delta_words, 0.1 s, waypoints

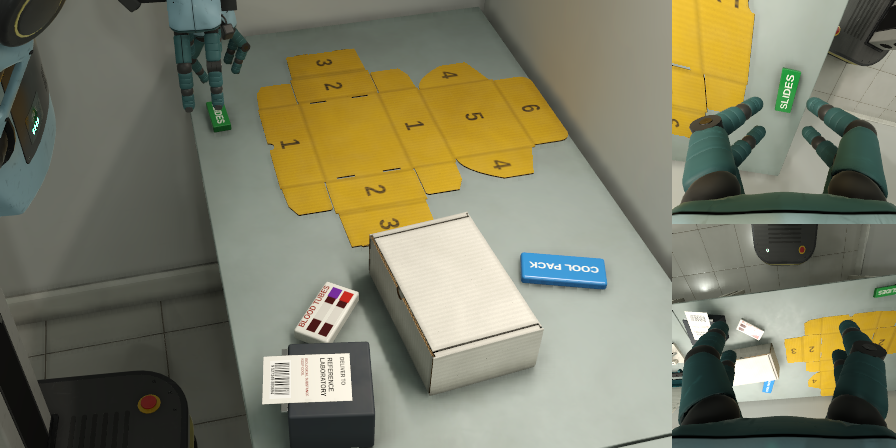R -184 651 1001, 0 100 0, -11 0 99, 112, tips 19 -66 131, 19 66 131, -19 66 131, -19 -66 131. L -227 885 1378, 0 100 0, -89 0 -46, 44, tips 19 31 130, 19 -29 130, -19 -29 130, -19 29 130. Base. Camera 1003, -1 68 73, 100 1 0

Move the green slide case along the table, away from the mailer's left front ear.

R right 0 L left 6 down 36 away 1 cw 10 tipright 1 open 6t500504501i500494501m500494501r500506501 B501501500
